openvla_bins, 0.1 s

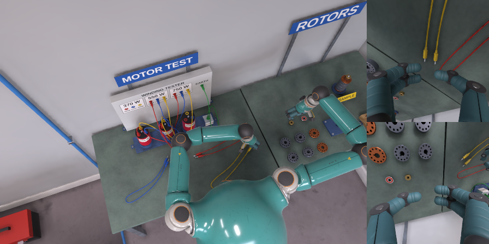R 563 -32 1485, -16 39 90, -94 20 -26, 23, tips 0 -20 129, 12 19 131, -12 19 130. L 347 111 1547, 26 30 92, -83 -42 37, 22, tips 0 20 129, 12 -19 131, -12 -19 130. Base. Camera 1548, -5 -43 -90

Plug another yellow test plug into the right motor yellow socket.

128 128 128 128 128 128 46 128 128 128 128 128 128 128 128 128 132 132 136 128 128 130 45 128 128 128 128 128 128 128 128 128 128 128 128
